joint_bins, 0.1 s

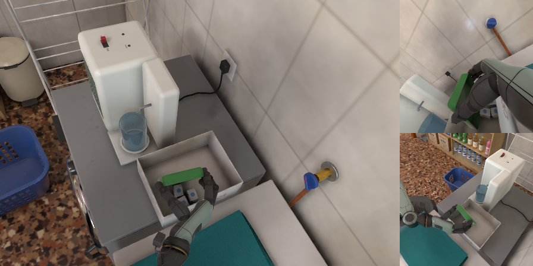R joints 58 29 49 86 -57 -15, 630 -434 158, 78 59 -21, 61 -79 0, 107, tips 19 -9 149, 27 117 150, 5 117 150, -16 112 145. Torso joints 765. Camera 301 -485 917, 54 6 -84, 31 -94 13

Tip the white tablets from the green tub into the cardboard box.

128 128 126 133 128 124 205 128 128 128 128 128 128 128 128 128 128 128 128 128
